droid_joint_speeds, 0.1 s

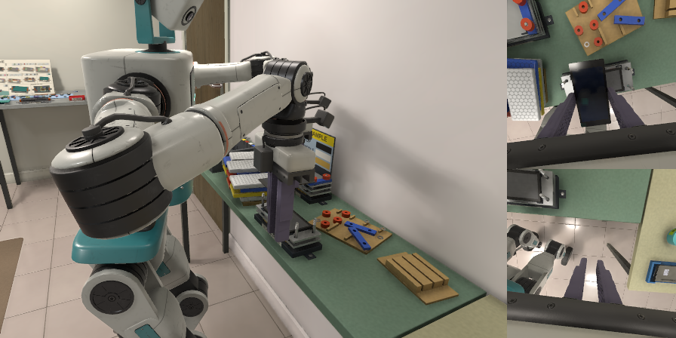R joints 84 85 -69 134 -80 101 35, 299 -337 176, 0 0 -100, 26 -97 0, 20. L joints 95 3 -87 93 95 -93 -75, 380 -62 157, 0 0 -100, 26 -97 0, 64. Torso joints 346. Base. Camera 179 -845 500, 13 92 -37, 99 -13 2

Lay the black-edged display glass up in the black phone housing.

[0.00, 0.00, 0.00, 0.00, 0.00, 0.00, 0.00, 0.85, 0.00, 0.00, 0.00, 0.00, 0.00, 0.00, 0.00, 0.52, 0.000, 0.000, 0.000, -0.13]
